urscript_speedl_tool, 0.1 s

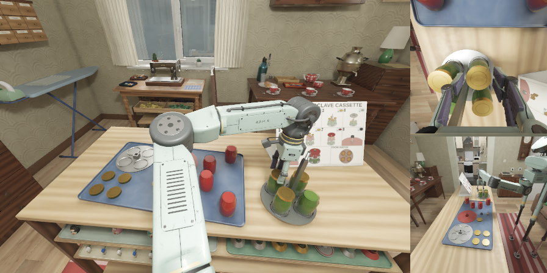R 271 448 417, 0 100 0, 17 0 99, 60. Base. Camera 559, 0 57 82, 100 0 0

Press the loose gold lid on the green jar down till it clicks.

speedl(in_tool([0.000, 0.000, 0.000, 0.00, 0.00, 0.00]), a=5)
rq_move(114)
set_base([0.000, 0.000, 0.00])
